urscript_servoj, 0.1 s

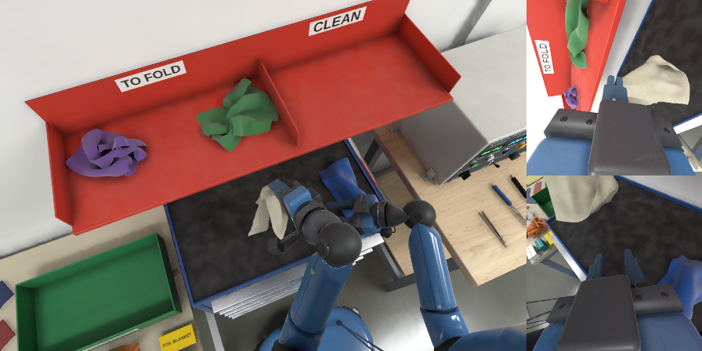R joints 12 -13 123 53 -81 -60, 453 -115 143, 51 70 -51, 81 -59 0, 36. L joints -42 14 134 -44 -100 -61, 506 34 332, 83 17 -53, -50 -16 -85, 2. Torso joints 841. Base. Camera 238 157 991, 42 -14 -90, -37 -93 -2
servoj([0.2069, -0.2255, 2.1435, 0.9211, -1.4124, -1.0514]) # right
rq_move(157) # right
servoj([-0.7387, 0.2440, 2.3324, -0.7674, -1.7453, -1.0628]) # left
rq_move(250) # left
set_torso([0.841])
set_base([0.000, 0.000, 0.0000])

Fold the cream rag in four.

servoj([0.1176, -0.3307, 2.2402, 0.8233, -1.2441, -0.9212]) # right
servoj([-0.7579, 0.2755, 2.2752, -0.8588, -1.7768, -0.9964]) # left
rq_move(255) # left
